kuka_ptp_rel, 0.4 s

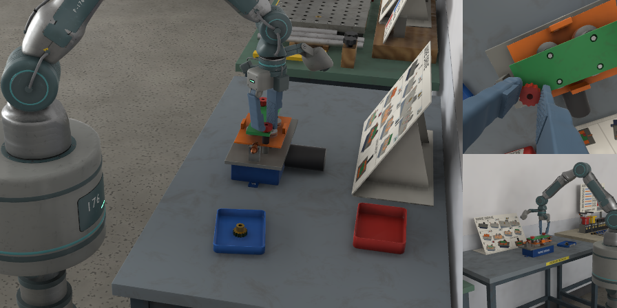R joints -23 31 101 0 48 59, 541 212 145, 1 0 -100, 59 80 1, 27. Torso joints 208. Base. Camera 867 -1450 941, -22 86 -46, 97 25 2

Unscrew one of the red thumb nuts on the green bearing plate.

PTP_REL {A1 -0.44, A2 -0.99, A3 1.81, A4 0.19, A5 -0.76, A6 -50.66}
GRIP(0.0)
